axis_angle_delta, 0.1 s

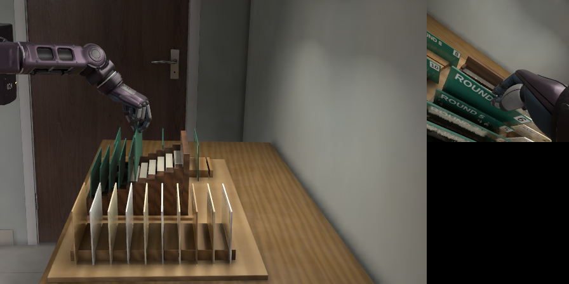R 505 -299 211, 9 9 -99, 99 -10 8, 0, tips 12 34 105, 20 44 106, 4 45 105, -9 36 47, -18 35 43. Base. Camera 567 -1555 521, 10 96 -26, 100 -9 4

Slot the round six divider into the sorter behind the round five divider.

position: 0.3 -0.2 -0.2; rotation: 0.14 -0.01 0.99 4.0; thumb: 0.3 1.3 -0.5; index: -0.2 -0.8 -0.3; middle: 0.0 -0.6 -0.3; ring: 0.0 0.0 0.0; little: 0.0 0.0 0.0
base: 0.0 0.0 0.0
